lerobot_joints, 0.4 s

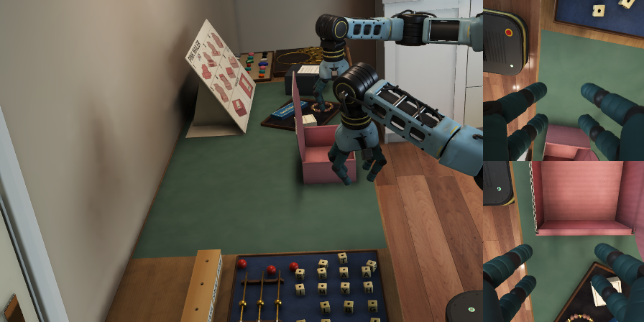R joints 80 46 -66 89 83 -106 42, 520 -241 925, 0 0 -100, 100 -2 0, 60, tips 18 -38 131, 19 38 131, -19 38 131, -19 -37 131. L joints 81 53 -59 91 95 -106 -132, 502 253 976, 0 -21 -98, 99 15 -3, 32, tips 18 24 131, 19 -24 131, -19 -24 131, -19 24 131. Torso joints 604. Base. Camera 585 1425 1640, 12 -88 -46, -99 -7 -11
{"right_j1.pos": 79.9, "right_j2.pos": 45.8, "right_j3.pos": -66.5, "right_j4.pos": 89.4, "right_j5.pos": 82.7, "right_j6.pos": -106.0, "right_j7.pos": 42.1, "right_grip.pos": 53, "right_thumb_x.pos": 18.2, "right_thumb_y.pos": -37.8, "right_thumb_z.pos": 131.1, "right_index_x.pos": 18.6, "right_index_y.pos": 38.1, "right_index_z.pos": 130.8, "right_middle_x.pos": -18.6, "right_middle_y.pos": 37.8, "right_middle_z.pos": 131.2, "right_ring_x.pos": -18.6, "right_ring_y.pos": -37.4, "right_ring_z.pos": 130.9, "left_j1.pos": 80.6, "left_j2.pos": 52.9, "left_j3.pos": -59.3, "left_j4.pos": 91.3, "left_j5.pos": 94.6, "left_j6.pos": -105.7, "left_j7.pos": -132.1, "left_grip.pos": 29, "left_thumb_x.pos": 18.3, "left_thumb_y.pos": 24.4, "left_thumb_z.pos": 131.0, "left_index_x.pos": 18.6, "left_index_y.pos": -24.0, "left_index_z.pos": 131.2, "left_middle_x.pos": -18.6, "left_middle_y.pos": -24.2, "left_middle_z.pos": 131.1, "left_ring_x.pos": -18.6, "left_ring_y.pos": 23.6, "left_ring_z.pos": 130.6, "t1.pos": 603.6, "forward.pos": 0.0, "left.pos": 0.0, "turn_left.pos": 0.0}

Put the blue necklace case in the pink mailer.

{"right_j1.pos": 79.7, "right_j2.pos": 46.2, "right_j3.pos": -66.4, "right_j4.pos": 89.1, "right_j5.pos": 82.8, "right_j6.pos": -105.7, "right_j7.pos": 41.4, "right_grip.pos": 53, "right_thumb_x.pos": 18.2, "right_thumb_y.pos": -38.0, "right_thumb_z.pos": 131.1, "right_index_x.pos": 18.6, "right_index_y.pos": 38.1, "right_index_z.pos": 130.9, "right_middle_x.pos": -18.6, "right_middle_y.pos": 37.7, "right_middle_z.pos": 131.3, "right_ring_x.pos": -18.6, "right_ring_y.pos": -37.7, "right_ring_z.pos": 130.9, "left_j1.pos": 80.9, "left_j2.pos": 52.2, "left_j3.pos": -59.5, "left_j4.pos": 91.1, "left_j5.pos": 94.3, "left_j6.pos": -105.9, "left_j7.pos": -131.6, "left_grip.pos": 29, "left_thumb_x.pos": 18.3, "left_thumb_y.pos": 24.5, "left_thumb_z.pos": 131.0, "left_index_x.pos": 18.6, "left_index_y.pos": -23.9, "left_index_z.pos": 131.3, "left_middle_x.pos": -18.6, "left_middle_y.pos": -24.3, "left_middle_z.pos": 131.0, "left_ring_x.pos": -18.6, "left_ring_y.pos": 23.9, "left_ring_z.pos": 130.7, "t1.pos": 603.6, "forward.pos": 3.1, "left.pos": -18.2, "turn_left.pos": 0.0}
